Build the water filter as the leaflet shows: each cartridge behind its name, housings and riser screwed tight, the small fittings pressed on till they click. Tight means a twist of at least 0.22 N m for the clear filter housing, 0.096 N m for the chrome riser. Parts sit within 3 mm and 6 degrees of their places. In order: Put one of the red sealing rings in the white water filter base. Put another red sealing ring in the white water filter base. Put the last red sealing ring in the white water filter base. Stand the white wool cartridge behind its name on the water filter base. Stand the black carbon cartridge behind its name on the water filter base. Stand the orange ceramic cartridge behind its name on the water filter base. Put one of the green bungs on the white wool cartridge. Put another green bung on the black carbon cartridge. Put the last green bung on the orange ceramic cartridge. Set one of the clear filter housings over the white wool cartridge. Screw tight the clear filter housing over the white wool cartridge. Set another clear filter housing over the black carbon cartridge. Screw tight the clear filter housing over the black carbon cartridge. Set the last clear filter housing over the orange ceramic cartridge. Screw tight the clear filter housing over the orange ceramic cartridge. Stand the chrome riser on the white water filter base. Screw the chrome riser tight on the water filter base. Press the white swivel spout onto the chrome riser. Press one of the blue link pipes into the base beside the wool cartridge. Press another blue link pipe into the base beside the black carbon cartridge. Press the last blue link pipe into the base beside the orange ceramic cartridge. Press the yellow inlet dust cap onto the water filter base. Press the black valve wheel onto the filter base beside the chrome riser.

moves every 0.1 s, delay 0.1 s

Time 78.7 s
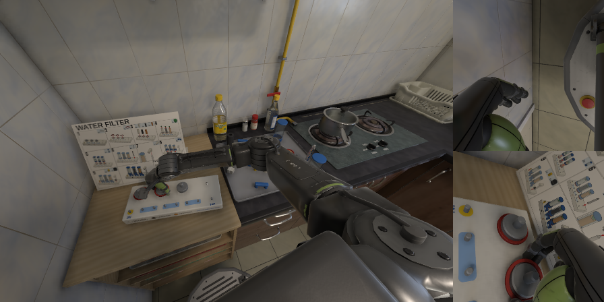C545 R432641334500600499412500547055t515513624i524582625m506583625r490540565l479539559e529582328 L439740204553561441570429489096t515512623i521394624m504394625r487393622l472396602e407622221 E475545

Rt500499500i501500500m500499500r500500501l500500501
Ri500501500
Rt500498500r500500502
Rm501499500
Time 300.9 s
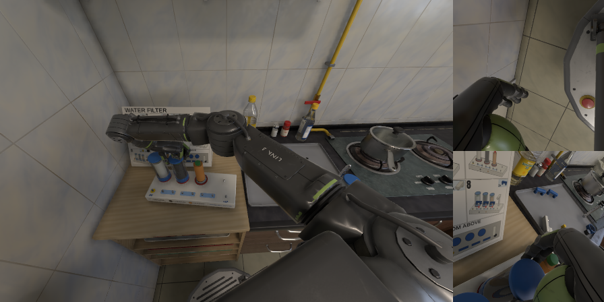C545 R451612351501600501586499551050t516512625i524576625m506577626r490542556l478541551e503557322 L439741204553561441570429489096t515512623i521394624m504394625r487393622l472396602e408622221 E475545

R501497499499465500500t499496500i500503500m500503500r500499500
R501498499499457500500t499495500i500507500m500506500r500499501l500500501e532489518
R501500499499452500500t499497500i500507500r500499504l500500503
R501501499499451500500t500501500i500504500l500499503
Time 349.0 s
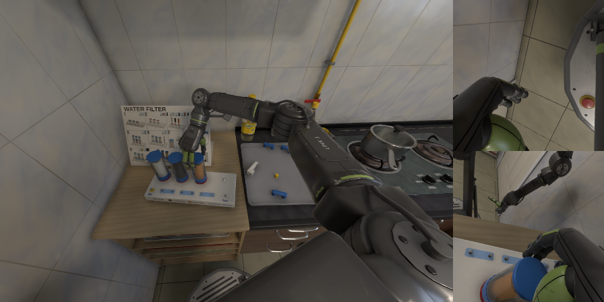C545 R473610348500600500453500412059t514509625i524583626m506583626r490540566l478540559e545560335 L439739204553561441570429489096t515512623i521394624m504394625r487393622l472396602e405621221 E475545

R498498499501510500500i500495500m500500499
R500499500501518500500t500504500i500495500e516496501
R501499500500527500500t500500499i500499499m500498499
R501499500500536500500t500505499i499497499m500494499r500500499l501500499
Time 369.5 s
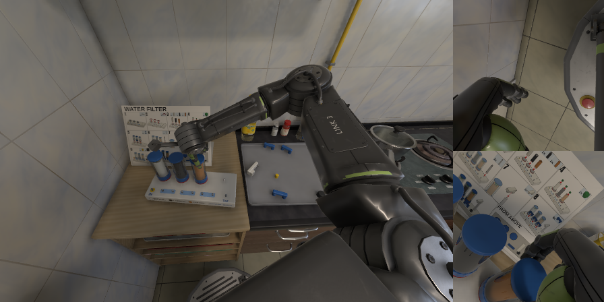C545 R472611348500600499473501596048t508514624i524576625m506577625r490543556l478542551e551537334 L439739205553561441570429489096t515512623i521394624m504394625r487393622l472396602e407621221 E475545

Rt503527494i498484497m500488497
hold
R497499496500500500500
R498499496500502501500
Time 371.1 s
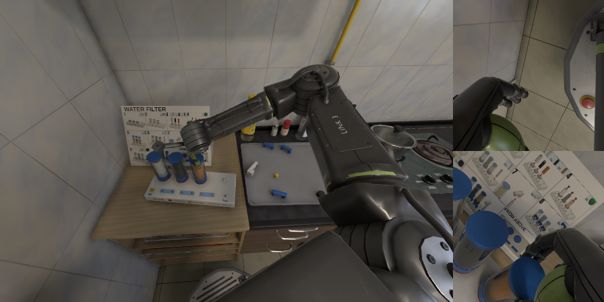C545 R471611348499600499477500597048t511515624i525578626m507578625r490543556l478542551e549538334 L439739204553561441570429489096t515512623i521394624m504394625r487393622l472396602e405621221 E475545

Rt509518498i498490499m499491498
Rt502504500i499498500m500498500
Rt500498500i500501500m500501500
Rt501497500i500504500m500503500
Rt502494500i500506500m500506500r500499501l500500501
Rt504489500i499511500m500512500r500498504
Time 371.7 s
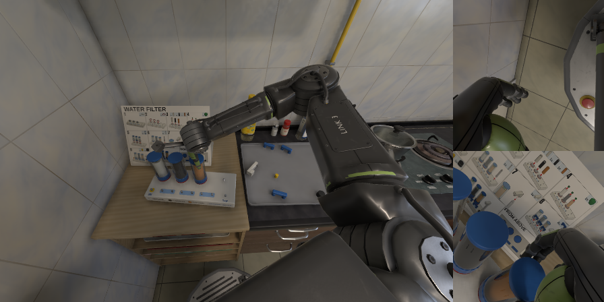C545 R471611348499600499478500597054t510512624i525581626m506581626r490543556l478542551e549538334 L439739204553561441570429489096t515512623i521394624m504394625r487393622l472396602e406621221 E475545

Rt503493500i499507499m500508499r500499503l501498505
Rt503497500m500503499r500499506l500499503
Rm500499500r500499505l501498504
Rt501501500r500500504l501498503
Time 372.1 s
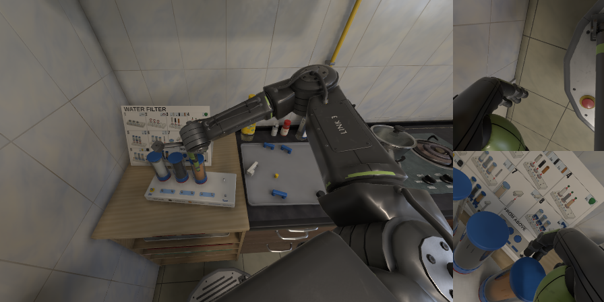C545 R471611348499600499478500598070t514504624i524589625m506589625r490541562l478540555e549538334 L439739204553561441570429489096t515512623i521394624m504394625r487393622l472396602e406621221 E475545

R501496499r500500502l501499504
R501489499r500500502l500500502
R500482499
R500476499
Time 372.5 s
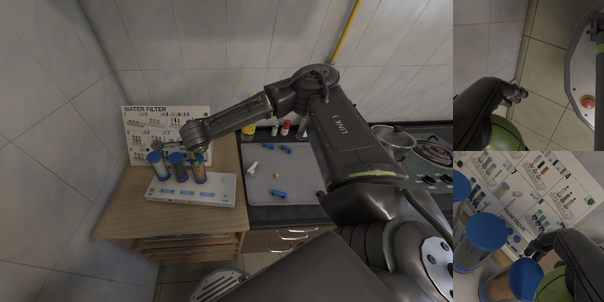C545 R471608348499600499478500598070t515504624i524589625m506589625r490541565l479539559e549536334 L439739204553561441570429489096t515512623i521394624m504394625r487393622l472396602e406621221 E475545

R501474499e503485496
R501476500e503485496
R501483500
R501491500
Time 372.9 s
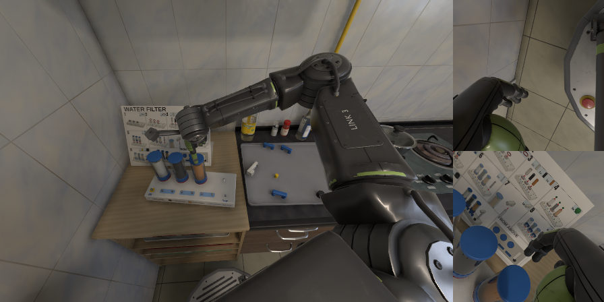C545 R471599348499600500478500597070t515505624i524589625m506589625r490541565l479539559e551531332 L439739205553561441570429489096t515512623i521394624m504394625r487393622l472396602e406621221 E475545

hold
R500499499
hold
B500501498
R501499499 B502503487
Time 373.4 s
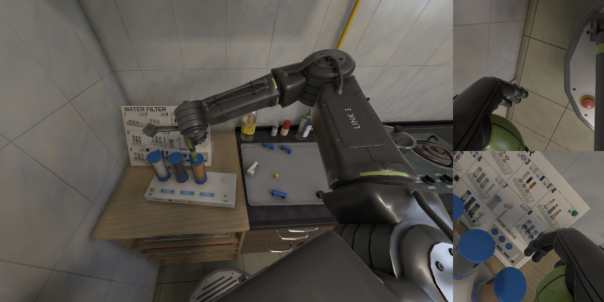C545 R471598348499600499478500597070t515505624i524589625m506589625r490541565l479539559e551531332 L439739204553561441570429489096t515512623i521394624m504394625r487393622l472396602e406621221 E475545

B504508469
B506512452
B507515442
B508515440
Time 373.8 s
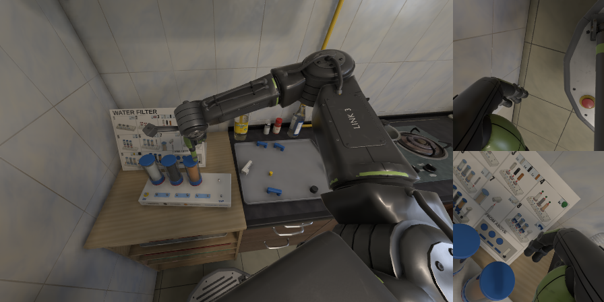C545 R471598348499600499478500597070t515505624i524589625m506589625r490541565l479539559e552531331 L438739205553561441570430489096t515512623i521394624m504394625r487393622l472396602e404621224 E475545

B507514445
B506511456
B503506474
hold
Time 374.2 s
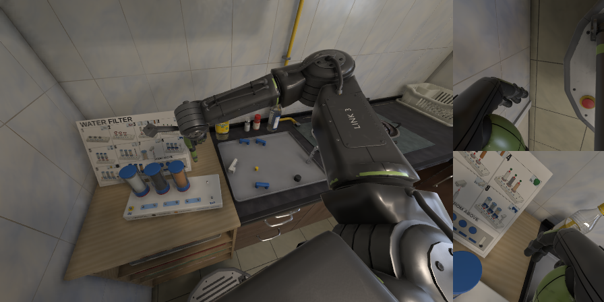C545 R471598348499600499478500597070t515505624i524589625m506589625r490541565l479539559e551531332 L439739205553561441570429489096t515512623i521394624m504394625r487393622l472396602e406621221 E475545

hold
hold
hold
hold
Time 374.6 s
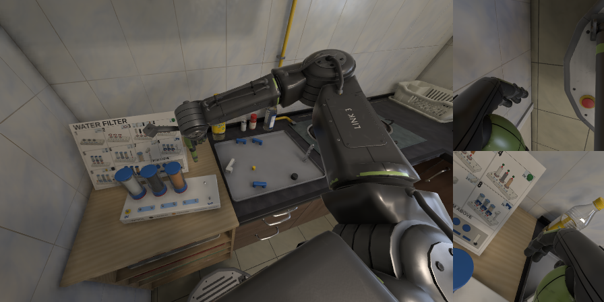C545 R471598348499600499478500597070t515505624i524589625m506589625r490541565l479539559e550531332 L438739204553561441570429489096t515512623i521394624m504394625r487393622l472396602e405621221 E475545

hold
hold
hold
R512500502500502500500
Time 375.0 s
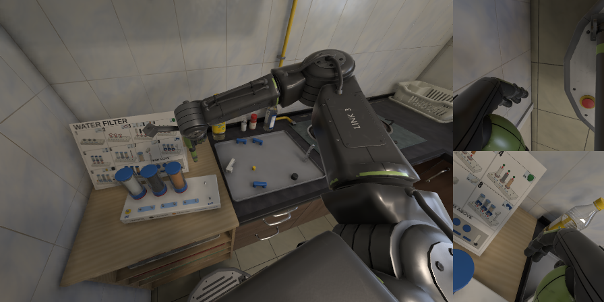C545 R471598348499600499478500597070t515505624i524589625m506589625r490541565l479539559e551531332 L439739204553561441570429489096t515512623i521394624m504394625r487393622l472396602e406621221 E475545

R524501505500505500500
R537502509500509500500
R545503511500512500500
R550503512500514500500e536503494
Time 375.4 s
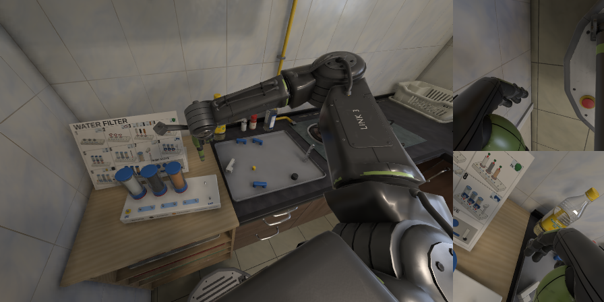C545 R482599351499600499487500599070t515505624i524589625m506589625r490541565l479539559e562532331 L439739204553561441570429489096t515512623i521394624m504394625r487393622l472396602e406621221 E475545

R551503512500516500500e536502492
R551504512500517500500e535505491
R551504512500518499500e533507490
R550504512500518499500e530507489
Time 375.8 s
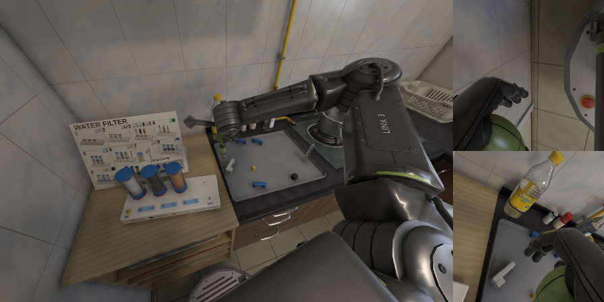C545 R501601356498600500508500600070t515505624i524589625m506589625r490541565l479539559e574534328 L439739204553561441570429489096t515512623i521394624m504394625r487393622l472396602e406621221 E475545

R548503512500518499500e527508489
R546503511500518500500e526508488
R545503511501518500500e523507488
R544503511501518499500
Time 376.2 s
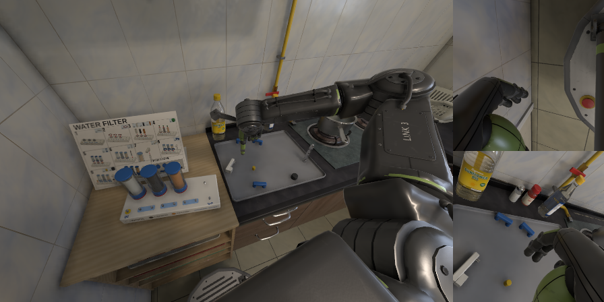C545 R524603361498600500537501593070t515505624i524589625m506589625r490541565l479539559e589538322 L438739204553561441570429489096t515512623i521394624m504394625r487393622l472396602e405621221 E475545

R543502510500518499500
R543503510500519499500
R543503510500518499500
R543503510500518500500
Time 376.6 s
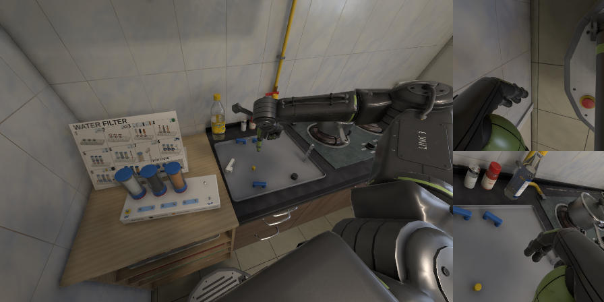C545 R540604366499600500559500581070t515505624i524589625m506589625r490541565l479539559e595541318 L438739205553561441570429489096t515512623i521394624m504394625r487393622l472396602e405621221 E475545

R544503510500518500500e515505488
R544502510500518499500
R544502510501518499500
R545503510501519499500
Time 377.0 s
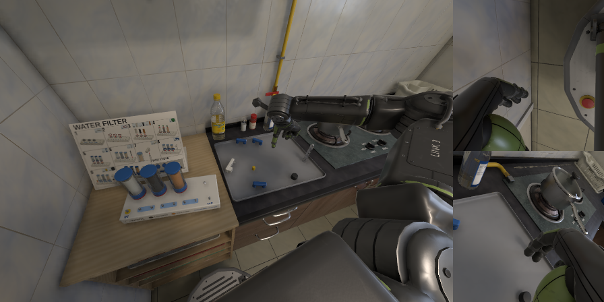C545 R559606371499600500578501563070t515505624i524589625m506589625r490541565l479539559e602544313 L438739205553561441570429489096t515512623i521394624m504394625r487393622l472396602e405621221 E475545

R546503511500519499500
R548502512500517500500
R549503512501516500500e506503494
R550505511501515499500
